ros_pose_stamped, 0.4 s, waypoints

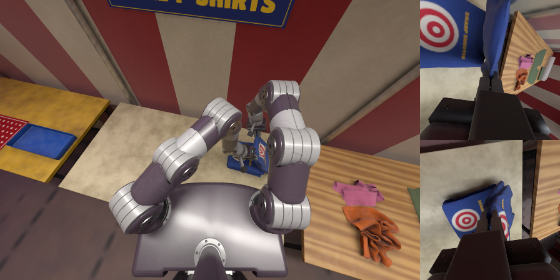R 483 -276 202, -7 -30 -95, -25 -92 31, 10. L 338 -237 202, 7 -67 -74, -18 -73 66, 8. Base. Head 0 60. Camera 10 -2 967, 50 0 -87, 0 -100 0
right_pose: {position: {x: 0.4832, y: -0.2757, z: 0.2022}, orientation: {x: 0.979, y: -0.131, z: -0.016, w: 0.154}}
right_gripper: {position: 0.0102}
left_pose: {position: {x: 0.3380, y: -0.2370, z: 0.2017}, orientation: {x: 0.929, y: -0.073, z: 0.065, w: 0.358}}
left_gripper: {position: 0.0077}
base: {forward: 0.0000, left: 0.0000, turn_left: 0.000}
head: {pan: 0.001, tilt: 1.049}

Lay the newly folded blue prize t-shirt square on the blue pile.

right_pose: {position: {x: 0.5036, y: -0.2001, z: 0.1361}, orientation: {x: 0.973, y: -0.131, z: -0.020, w: 0.188}}
right_gripper: {position: 0.0068}
left_pose: {position: {x: 0.3567, y: -0.1626, z: 0.1365}, orientation: {x: 0.929, y: -0.072, z: 0.065, w: 0.358}}
left_gripper: {position: 0.0048}
base: {forward: 0.0000, left: 0.0001, turn_left: 0.000}
